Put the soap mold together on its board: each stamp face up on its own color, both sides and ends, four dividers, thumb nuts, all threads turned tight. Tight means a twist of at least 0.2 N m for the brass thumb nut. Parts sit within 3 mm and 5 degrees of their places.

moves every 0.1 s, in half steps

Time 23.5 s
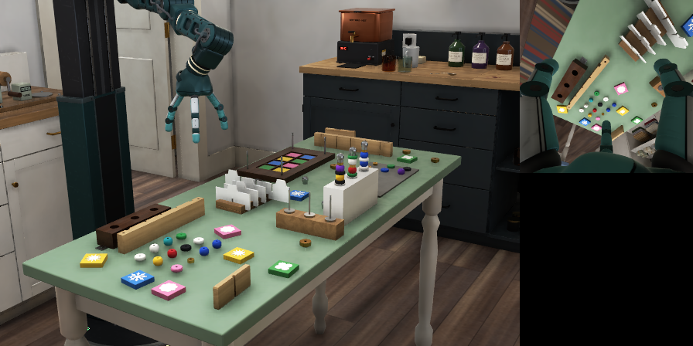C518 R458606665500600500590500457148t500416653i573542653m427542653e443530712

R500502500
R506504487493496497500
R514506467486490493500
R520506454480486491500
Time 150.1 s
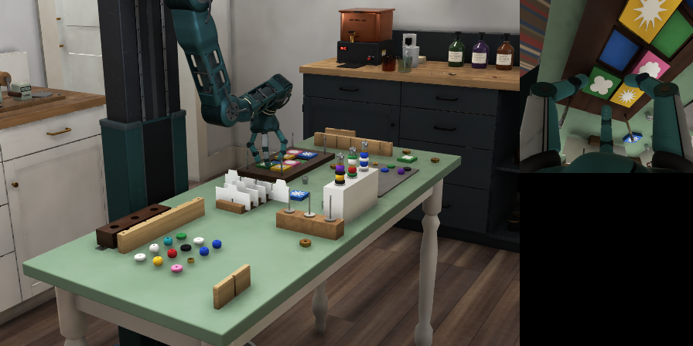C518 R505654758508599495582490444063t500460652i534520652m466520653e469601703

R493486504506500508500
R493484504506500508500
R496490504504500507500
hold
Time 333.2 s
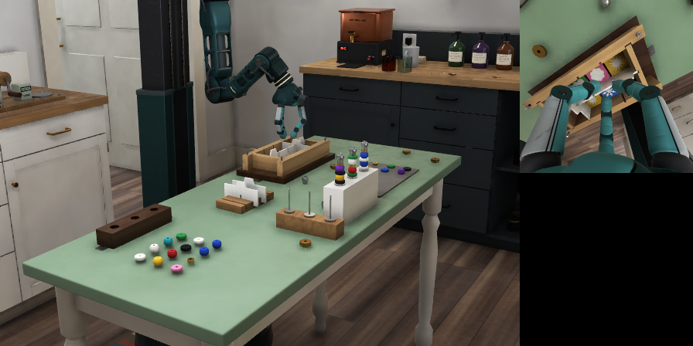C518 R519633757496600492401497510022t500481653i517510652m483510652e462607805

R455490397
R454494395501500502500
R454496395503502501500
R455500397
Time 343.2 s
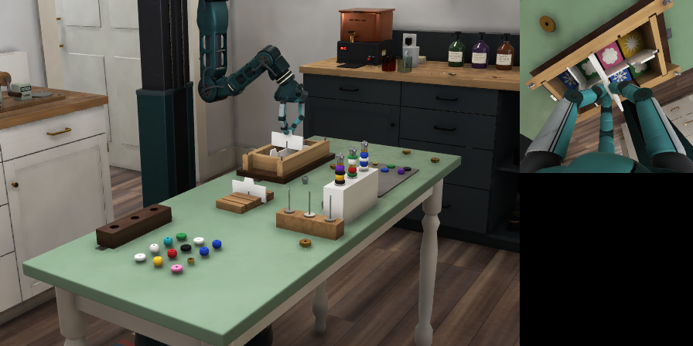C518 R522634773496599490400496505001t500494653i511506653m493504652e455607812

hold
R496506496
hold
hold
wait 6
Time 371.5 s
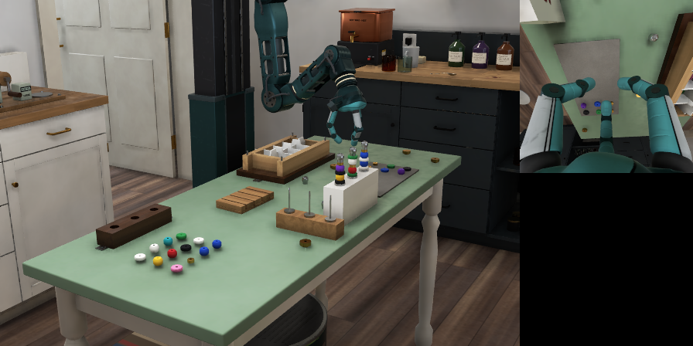C518 R564629721504600506463496593040t500472653i525514653m476514652e512607768

R588506559497476500500
R588508562499476498500
R588512562499476498500
R588516562499476498500
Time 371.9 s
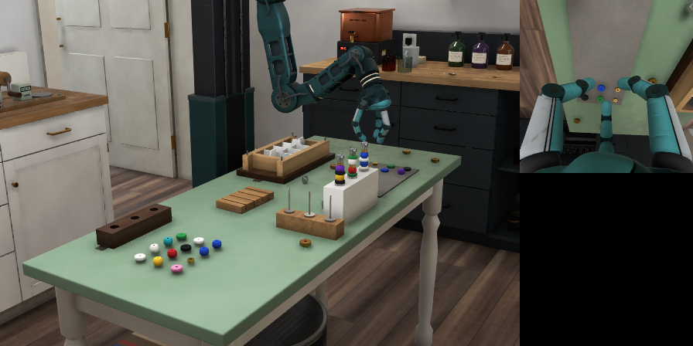C518 R584631733502600506447496585040t500472653i525514653m476514652e520606768

R588518562499476498500
R585520562499476498500
R584524560497476500500
R582528559497478500500
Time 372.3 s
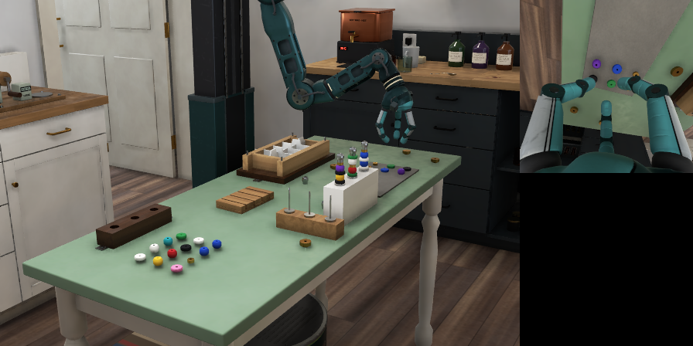C518 R606636747500600504431497572040t500472653i525514653m476514652e531604769

R582530559499478498500
R579532558499478498500
R577534555499478498500
R577534552500478497500
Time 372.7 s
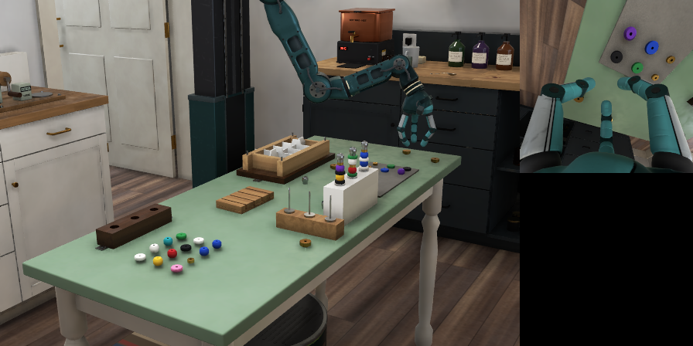C518 R622642759499600502421498561040t500472653i525514653m476514652e544599772

R573534548500480497500
R566534543500482497500
R553530534500484497500
R538524520502486499500
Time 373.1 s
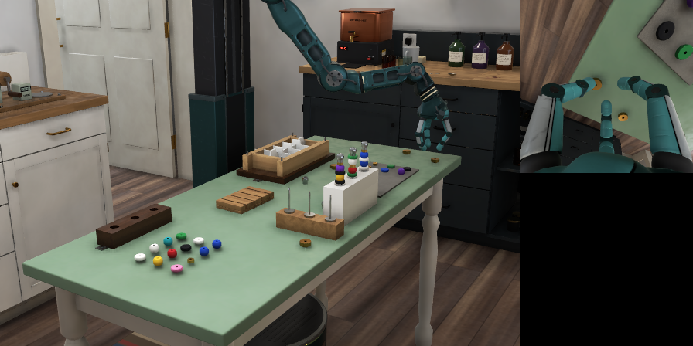C518 R638649772499600500413499549040t500472653i525514653m476514652e556591775

R522518504502492499500
R510512496502496499500
R502506496
hold
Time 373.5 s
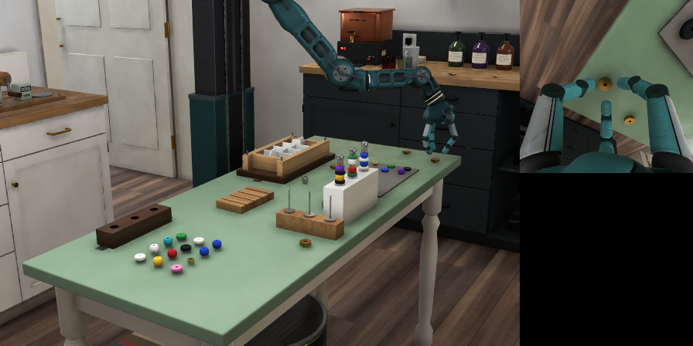C518 R644653775499600500410499543040t500472653i525514653m476514652e560588776

hold
hold
hold
hold
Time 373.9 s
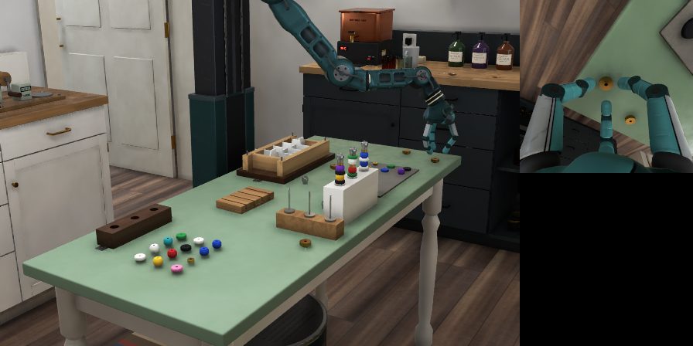C518 R644653775499600500410499543040t500472653i525514653m476514652e560588776

hold
hold
R493500492502500499500
hold
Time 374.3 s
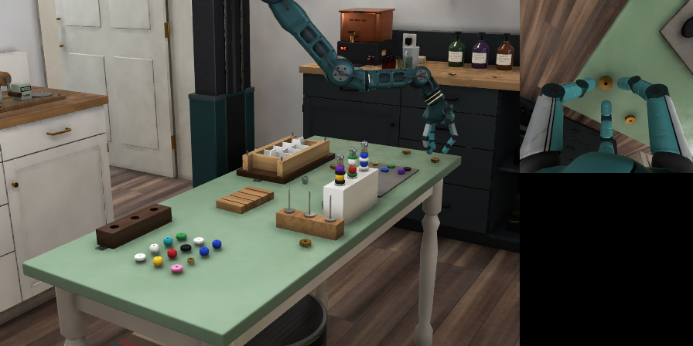C518 R644653775499600500410499543040t500472653i525514653m476514652e560589776

hold
hold
hold
hold
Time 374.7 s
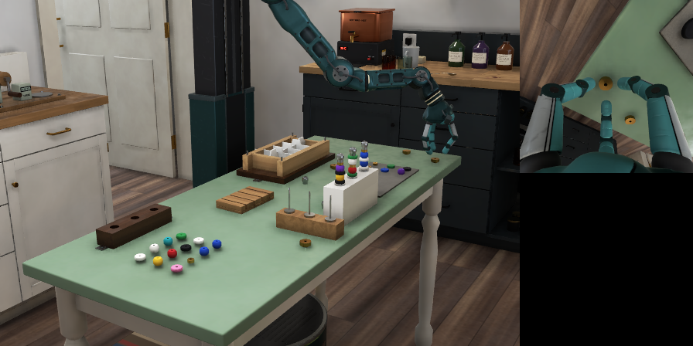C518 R644653775500600500410499543040t500472653i525514653m476514652e560589776

hold
hold
hold
hold
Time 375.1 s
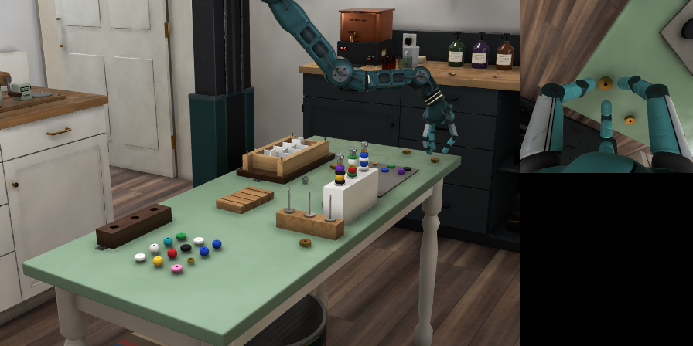C518 R644653775500600501410499543040t500472653i525514653m476514652e560589776

hold
hold
hold
hold
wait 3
